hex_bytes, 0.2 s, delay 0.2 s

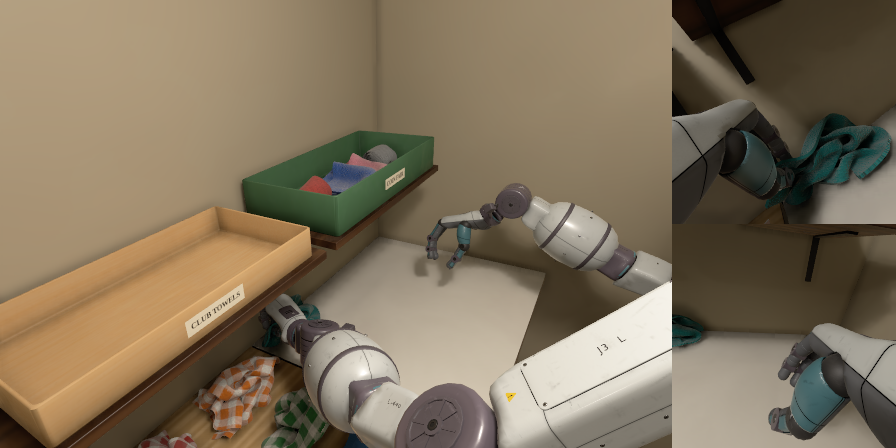R 275 614 1090, -38 90 -20, -61 -8 79, 44, tips 21 26 153, 30 90 155, 6 90 154. L -189 679 889, -40 77 49, 49 63 -60, 2, tips 22 -49 152, 30 -71 154, 6 -71 154. Base. Camera 1518, -2 41 91, 100 5 0

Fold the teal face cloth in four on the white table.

8088027EF800800800A1280080080080080080080080080084A7FD7977D98077FAFFF800800800800800800800800800800800800
